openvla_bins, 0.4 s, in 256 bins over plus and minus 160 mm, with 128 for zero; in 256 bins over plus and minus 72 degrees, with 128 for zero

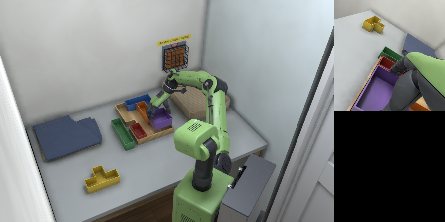R -37 24 1810, 1 81 59, -88 28 -38, 95, tips 14 -11 123, 21 99 126, 4 98 125, -13 98 122. Base. Camera 1305, 2 -76 -65

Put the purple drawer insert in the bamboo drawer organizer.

128 136 135 129 128 128 211 129 128 128 128 128 128 128 128 128 128 128 128 128 128 128
